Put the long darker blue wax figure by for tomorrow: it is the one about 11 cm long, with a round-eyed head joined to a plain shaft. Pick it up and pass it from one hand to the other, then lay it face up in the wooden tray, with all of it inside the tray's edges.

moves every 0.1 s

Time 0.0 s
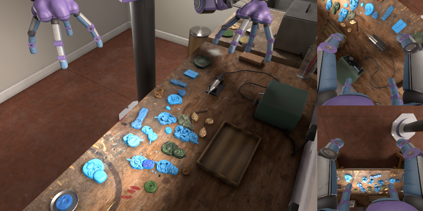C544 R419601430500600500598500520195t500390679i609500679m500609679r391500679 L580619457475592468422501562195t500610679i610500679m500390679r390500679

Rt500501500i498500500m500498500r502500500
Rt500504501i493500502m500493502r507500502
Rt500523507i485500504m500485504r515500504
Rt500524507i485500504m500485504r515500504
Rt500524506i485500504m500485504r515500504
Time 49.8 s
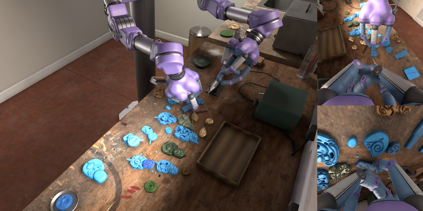C544 R531660421536592516583461539000t500534616i521501680m501492644r483499680 L559639435438567459422447533000t500463614i479501636m500480679r484498677

Rr513501494
Rt500500504r512501494 Lt500502507
Rt500500505
Rr506500496
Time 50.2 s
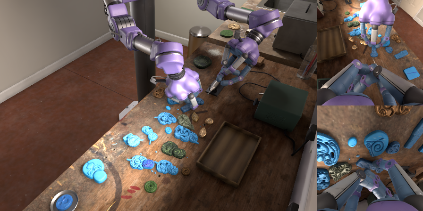C544 R531659421536592516583461539000t500534615i522501680m501492644r488501678 L559639435438567459422447533000t500463615i479501636m500480679r484498677

Rt500501506i504500500r498500499 Lt500503506
Ri506500500r494500501
Ri506500500r494500501
Rt500500504i506500501r494499501
Rt500500503i502500500r494499500 Lt500502507
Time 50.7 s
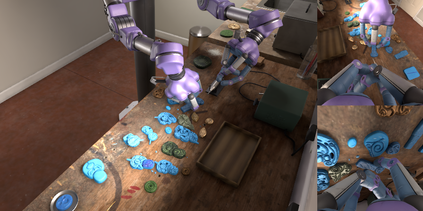C544 R531660422535592516583461539000t500534616i528501680m501492644r482501678 L559639435438567459422447533000t500463615i479501636m500480679r484498677

Rr494500500
Rt500500504i500499499r494500500
Rr493500500
Rt500501506r493500501 Lt500503506
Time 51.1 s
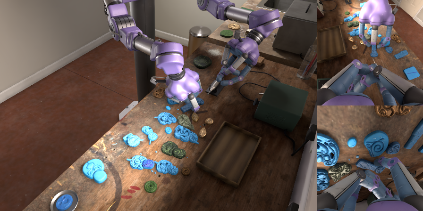C544 R531660422535592516583461539000t500533615i529500679m501492644r476500678 L559639435438567459422447533000t500463615i479501636m500480679r484498677

hold
Ri501500500 Lt500503506
hold
Rt500500504
Rt500500503 Lt500502508
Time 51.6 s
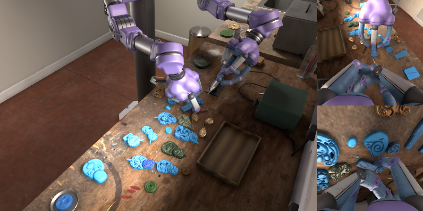C544 R531660421536592516583461539000t500534616i530500679m501492644r471500679 L559639435438567459422447533000t500463615i479501636m500480679r484498677

Lt500502507m500494500r494502500
Rt500500504
Lm500494500r494502500
Rt500501506 Lm500494500r492500501
Lr491500502
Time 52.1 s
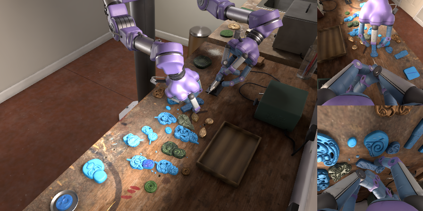C544 R531660421536592516583461539000t500534615i530500679m501492644r471500679 L559639435438567459422447533000t500463614i479501636m500473679r478500677

Lt500503507
hold
Rt500500504
Rt500500503
hold
Rt500500504
Lt500502507
